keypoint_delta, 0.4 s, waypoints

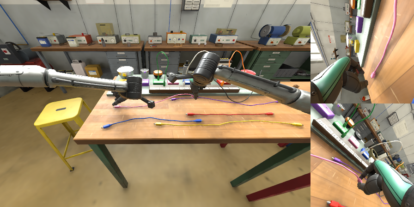R 193 293 414, 26 96 7, 10 -10 99, 1, tips 14 34 125, 16 56 126, 6 44 67, -10 41 60, -22 40 54. L -196 317 400, -71 70 4, 0 6 -100, 10, tips 15 -29 125, 15 -64 125, 6 -44 74, -10 -40 66, -21 -39 59. Base. Head 0 27. Camera 1221, 0 64 77, 100 0 0

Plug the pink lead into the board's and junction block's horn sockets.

R505496501486503503486504494t502507498i501493498m500501499r500500499l501500499 L506504499500501505500501496t500500499i500500500m500500500r500500499l500500500 B500500500
